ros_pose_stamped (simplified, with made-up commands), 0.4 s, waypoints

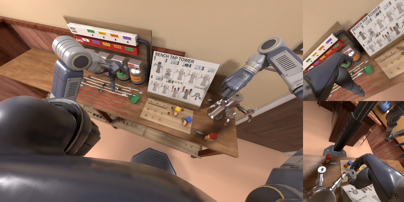R 520 -245 1067, 0 0 -100, -82 57 0, 23, tips 15 27 124, 24 65 125, 6 64 125, -10 43 56, -22 42 51. L 382 295 1131, 0 0 -100, -100 0 0, 96, tips 15 12 123, 21 -106 124, 4 -106 125, -13 -107 122, -28 -104 102. Base. Camera 99 23 1503, 50 18 -85, 33 -94 0
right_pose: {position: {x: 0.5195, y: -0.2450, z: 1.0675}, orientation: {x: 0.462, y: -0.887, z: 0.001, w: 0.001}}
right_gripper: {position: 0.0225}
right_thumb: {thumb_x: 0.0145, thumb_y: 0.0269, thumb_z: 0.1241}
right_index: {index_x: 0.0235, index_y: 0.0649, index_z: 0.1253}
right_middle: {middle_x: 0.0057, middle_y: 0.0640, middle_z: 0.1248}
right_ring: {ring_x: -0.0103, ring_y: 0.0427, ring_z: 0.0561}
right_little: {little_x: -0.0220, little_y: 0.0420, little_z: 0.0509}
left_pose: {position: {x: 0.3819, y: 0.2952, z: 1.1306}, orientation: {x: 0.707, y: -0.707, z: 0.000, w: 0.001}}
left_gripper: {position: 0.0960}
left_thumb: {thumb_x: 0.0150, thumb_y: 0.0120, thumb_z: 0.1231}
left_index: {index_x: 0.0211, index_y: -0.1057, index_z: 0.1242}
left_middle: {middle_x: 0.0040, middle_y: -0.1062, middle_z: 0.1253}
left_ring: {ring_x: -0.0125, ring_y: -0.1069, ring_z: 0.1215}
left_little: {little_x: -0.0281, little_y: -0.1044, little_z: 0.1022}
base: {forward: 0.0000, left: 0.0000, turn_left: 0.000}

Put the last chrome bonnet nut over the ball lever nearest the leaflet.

right_pose: {position: {x: 0.5198, y: -0.2429, z: 1.0507}, orientation: {x: 0.462, y: -0.887, z: 0.001, w: 0.001}}
right_gripper: {position: 0.0081}
right_thumb: {thumb_x: 0.0152, thumb_y: 0.0405, thumb_z: 0.1204}
right_index: {index_x: 0.0226, index_y: 0.0586, index_z: 0.1235}
right_middle: {middle_x: 0.0056, middle_y: 0.0579, middle_z: 0.1224}
right_ring: {ring_x: -0.0104, ring_y: 0.0430, ring_z: 0.0560}
right_little: {little_x: -0.0215, little_y: 0.0420, little_z: 0.0508}
left_pose: {position: {x: 0.3820, y: 0.2954, z: 1.1306}, orientation: {x: 0.707, y: -0.707, z: -0.001, w: 0.001}}
base: {forward: 0.0000, left: 0.0001, turn_left: 0.000}
